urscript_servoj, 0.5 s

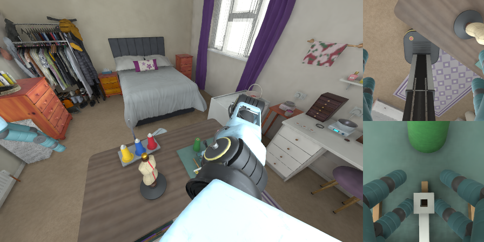R joints 42 91 -124 96 -42 -32 -106, 224 -581 43, 46 -34 -82, -58 -81 0, 34, tips 19 -25 131, 19 25 131, -19 17 130, -19 -17 131. L joints 128 6 -100 72 -53 97 -25, 452 -14 547, 0 0 -100, 0 -100 0, 112, tips 19 66 131, 19 -66 131, -19 -66 131, -19 66 131. Torso joints 929. Base. Head -60 39. Camera 107 -65 770, 38 -67 -64, -87 -50 1
servoj([0.7286, 1.5905, -2.1614, 1.6704, -0.7267, -0.5637, -1.8417]) # right
rq_move(177) # right
set_thumb([0.019, -0.025, 0.131]) # right
set_index([0.019, 0.025, 0.131]) # right
set_middle([-0.019, 0.017, 0.130]) # right
set_ring([-0.019, -0.017, 0.131]) # right
servoj([2.2403, 0.1101, -1.7425, 1.2547, -0.9208, 1.6992, -0.4428]) # left
rq_move(0) # left
set_thumb([0.019, 0.066, 0.131]) # left
set_index([0.019, -0.066, 0.131]) # left
set_middle([-0.019, -0.066, 0.131]) # left
set_ring([-0.019, 0.066, 0.131]) # left
set_torso([0.929])
set_base([0.000, 0.000, 0.0000])
set_head([-1.0514, 0.6889])

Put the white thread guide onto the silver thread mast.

servoj([0.7487, 1.9010, -1.9624, 1.9249, -0.5691, -0.3701, -2.1720]) # right
set_middle([-0.019, 0.001, 0.123]) # right
set_ring([-0.019, 0.000, 0.124]) # right
servoj([2.2403, 0.1116, -1.7425, 1.2557, -0.9209, 1.6991, -0.4432]) # left
set_base([0.000, 0.000, -0.0004])
set_head([-1.0503, 0.6895])
